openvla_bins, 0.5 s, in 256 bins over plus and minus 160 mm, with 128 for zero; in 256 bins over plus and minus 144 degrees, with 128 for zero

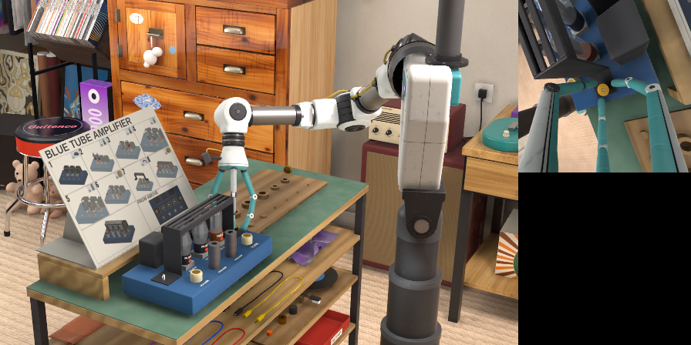R -70 136 2158, -2 100 -6, -7 6 100, 37, tips 0 -23 199, 19 10 199, -29 9 201. Base. Camera 992, 1 -93 -37

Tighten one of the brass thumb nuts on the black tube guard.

128 128 129 128 128 128 52 128 128 128 129 128 128 134 131 127 128 128 128
